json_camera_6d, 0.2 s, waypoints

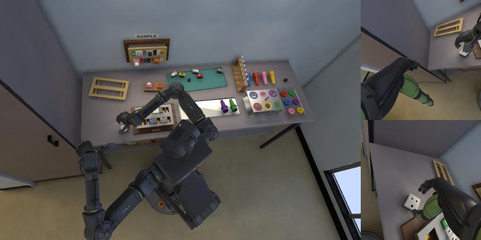R -369 30 1388, -11 42 90, -80 -58 17, 56, tips 15 11 124, 24 82 126, 7 82 125, -10 40 66, -22 38 59. L -436 164 1060, -11 42 90, 63 73 -27, 96, tips 15 12 123, 21 -106 124, 4 -106 125, -13 -107 122, -28 -104 102. Base. Camera 1377, 11 -42 -90
{"right": {"position": [-0.369, 0.030, 1.388], "rotation": [-0.593, 0.700, -0.397, -0.798, -0.577, 0.175], "gripper": 0.056, "thumb": [0.015, 0.011, 0.124], "index": [0.024, 0.082, 0.126], "middle": [0.007, 0.082, 0.125], "ring": [-0.010, 0.040, 0.066], "little": [-0.022, 0.038, 0.059]}, "left": {"position": [-0.436, 0.164, 1.060], "rotation": [0.770, -0.537, 0.344, 0.628, 0.731, -0.265], "gripper": 0.096, "thumb": [0.015, 0.012, 0.123], "index": [0.021, -0.106, 0.124], "middle": [0.004, -0.106, 0.125], "ring": [-0.013, -0.107, 0.122], "little": [-0.028, -0.104, 0.102]}, "base": [0.000, 0.000, 0.000]}

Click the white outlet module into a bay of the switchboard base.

{"right": {"position": [-0.369, 0.037, 1.401], "rotation": [-0.596, 0.697, -0.400, -0.796, -0.580, 0.174], "gripper": 0.056, "thumb": [0.015, 0.011, 0.124], "index": [0.024, 0.082, 0.126], "middle": [0.007, 0.082, 0.125], "ring": [-0.010, 0.040, 0.066], "little": [-0.021, 0.038, 0.058]}, "left": {"position": [-0.436, 0.164, 1.060], "rotation": [0.770, -0.536, 0.345, 0.628, 0.732, -0.265], "gripper": 0.096, "thumb": [0.015, 0.012, 0.123], "index": [0.021, -0.106, 0.124], "middle": [0.004, -0.106, 0.125], "ring": [-0.013, -0.107, 0.122], "little": [-0.028, -0.104, 0.102]}, "base": [0.000, 0.000, 0.000]}
